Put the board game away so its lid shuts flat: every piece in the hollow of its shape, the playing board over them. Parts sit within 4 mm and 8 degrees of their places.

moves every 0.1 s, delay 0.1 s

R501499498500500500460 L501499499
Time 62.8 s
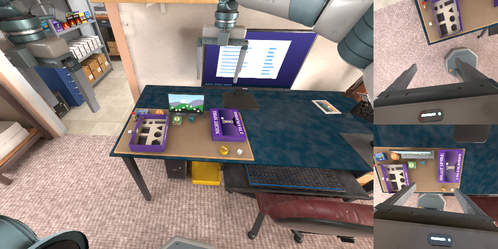C545 R530568381500600500598500480128e585514318 L419565334500600500598500480128e351517287

R507504490500500500460
R518512477500501500460
R532522462500502500460
R543530449500503501500
R548534441500503501500
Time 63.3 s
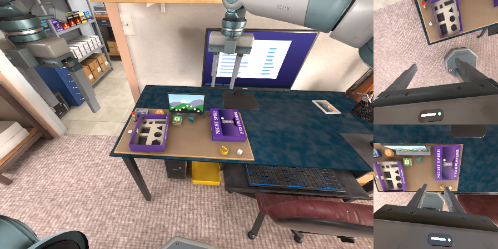C545 R538575371501600501598500478055e601516313 L419566334500600500598500480128e351517288

R550536438499503501500e569516468
R549536438499503500500e565516464
R549537437499503500500e561517461
R549537437499503500500e559521458
R550537438499504500500e557523454
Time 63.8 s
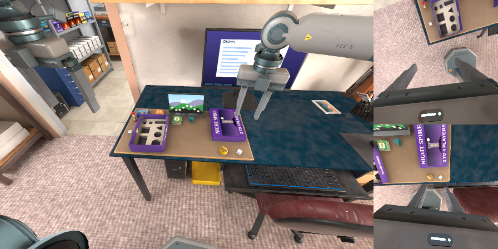C545 R557590347500600501597500474055e625521300 L419566334500600500598500480128e351517288

R546533443e548521456
R539528452499503500500
R526518467
R514510482
hold
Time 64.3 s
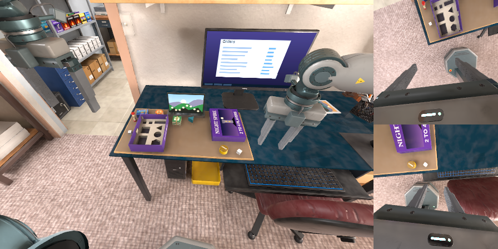C545 R573602327500600501595500470055e645530282 L419565334500600500598500480128e350517288

hold
hold
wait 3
R501498498
hold
hold
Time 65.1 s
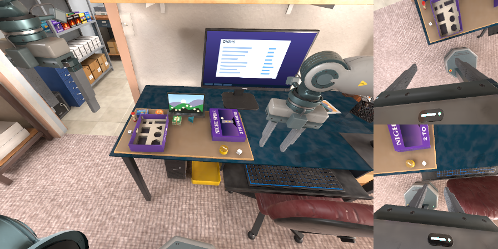C545 R574603326500600500595500470055e646530281 L419565334500600500598500480128e350517288

hold
hold
B503504502
B511513507
B522525514
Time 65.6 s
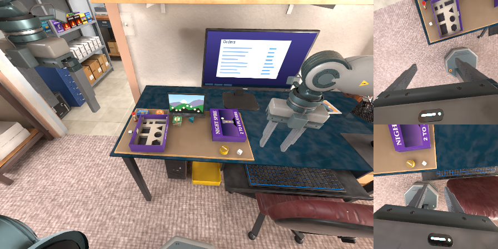C545 R574602326500600500595500470055e646530280 L419565335500600500598500480128e350517288

B531536520
B536542524
B537543525
B533538522
B525530517
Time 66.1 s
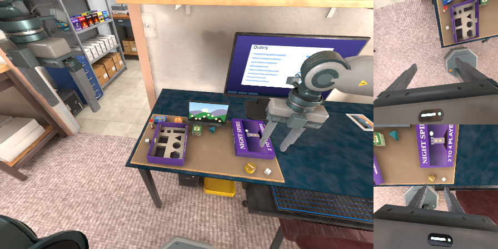C545 R574602326500600500595500470055e649530276 L419566334500600499598500480128e353517286

B515517510
hold
hold
hold
hold
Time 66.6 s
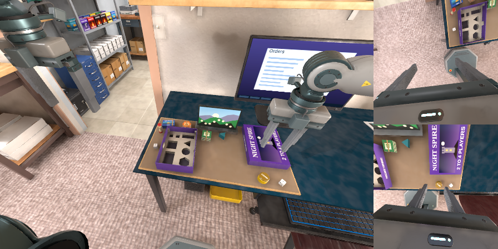C545 R574602325500600500595500470055e646530280 L419565334500600500598500480128e350517288

hold
hold
hold
hold
hold
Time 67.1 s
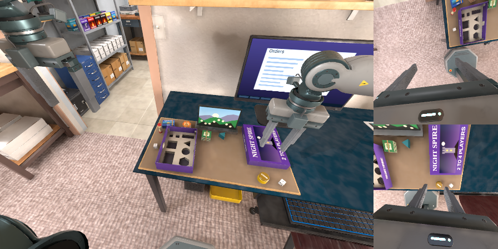C545 R574602326500600500595500470055e646530280 L419566334500600500598500480128e351517288

hold
L500499499
hold
R501504497500502500500
R503514493500505500500
R505528487500509500500
R506542482500513500500
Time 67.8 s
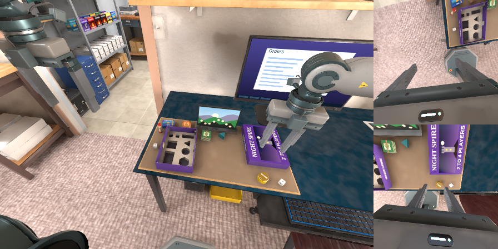C545 R574604325500600500595500468055e646531280 L419565334500600500598500480128e350517288

R507550479500516500500
R507552480500515500500e510528493
R506546483500512501500e508523493
R504536489500508500500
R502524494500504500500
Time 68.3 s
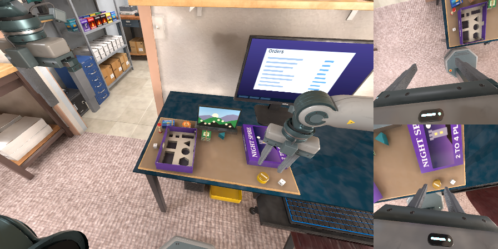C545 R577624318500600500586500450055e650542277 L419565334500600500598500480128e350517288

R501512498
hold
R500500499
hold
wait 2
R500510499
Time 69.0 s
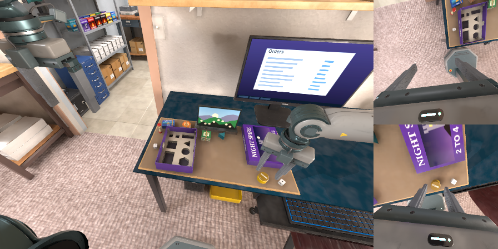C545 R577631316500600500585500447055e651546277 L419566334500600500598500480128e350517288

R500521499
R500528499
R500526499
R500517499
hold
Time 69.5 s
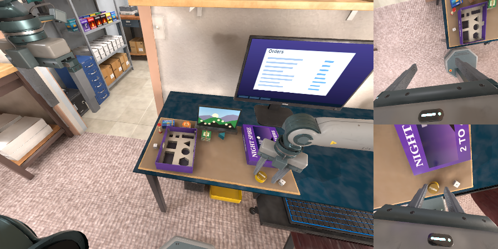C545 R577640316500600499584500446055e650550278 L419566334500600500598500480128e350517288

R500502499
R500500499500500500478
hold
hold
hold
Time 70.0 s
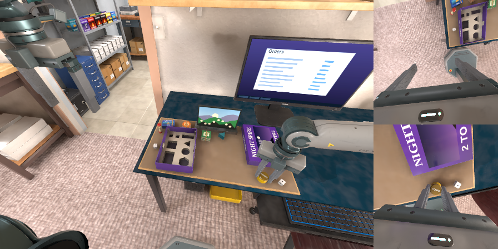C545 R577641316500600499584500446037e650552279 L419566334500600500598500480128e350517288

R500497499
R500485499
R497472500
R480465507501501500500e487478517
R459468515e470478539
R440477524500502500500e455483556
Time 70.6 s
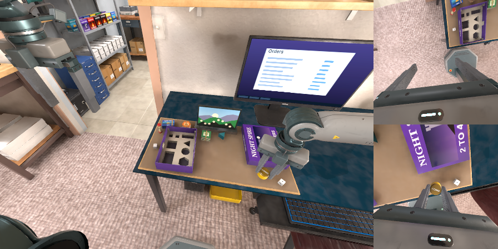C545 R573632318500600500584500446037e649548280 L419565334500600500598500480128e350517288

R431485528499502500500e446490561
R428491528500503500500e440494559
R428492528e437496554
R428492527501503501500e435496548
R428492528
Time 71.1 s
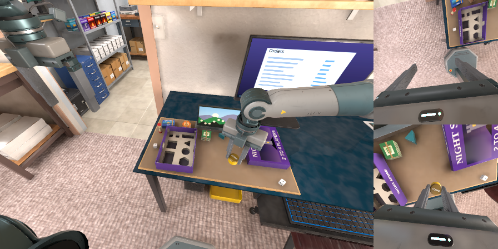C545 R541626331501600499582499443037e620541309 L419565334500600500598500480128e351517288

R428492528501503501500
R428493528
R429493528501503501500
R432494526
R446499521501502501500
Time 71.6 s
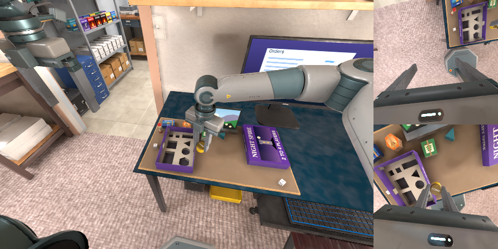C545 R512624343501600499580499440037e596541321 L419565334500600500598500480128e351517288

R463505514e461505510
R482507507
hold
hold
hold
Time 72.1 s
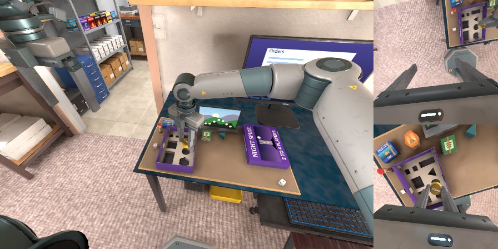C545 R500625348500600500579500439037e580543326 L419565334500600500598500480128e351517288

R500499499
R500501499
R500510498
R500520498500501500500
R500527498
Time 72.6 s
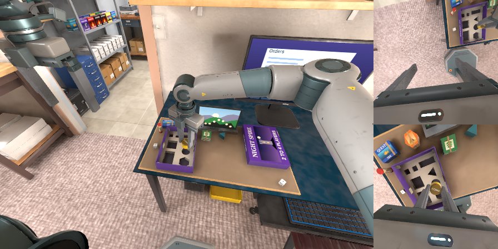C545 R499627348500600500579500439037e580543326 L419565334500600500598500480128e351517288

R500528498
R501522499
R501516499
R501511499
R501510499
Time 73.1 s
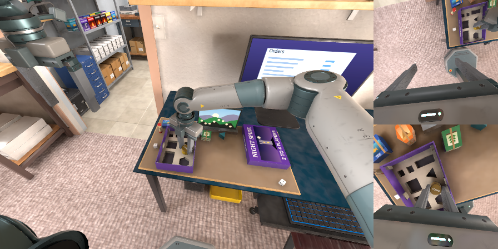C545 R499637348500600500579500438037e580550327 L419565334500600500598500480128e351517288

hold
R500503499
hold
hold
hold
R500499499500500500510
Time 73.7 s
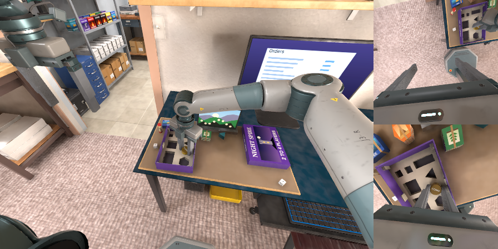C545 R499640348500600500579500438037e579552327 L419565334500600500598500480128e351517288

R500499499500500500505
hold
hold
R502497499
R501490499
R502480499
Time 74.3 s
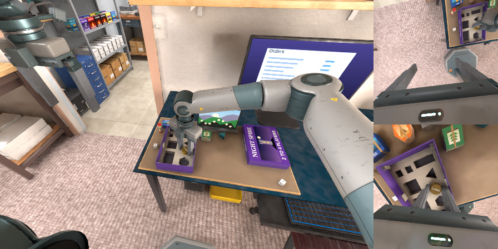C545 R499640348500600500579500438042e579552327 L419565334500600500598500480128e351517288

R504466501500499500500
R511457505501498500500
R527463514503494499500
R545478523505490498500
R558492531506487498500
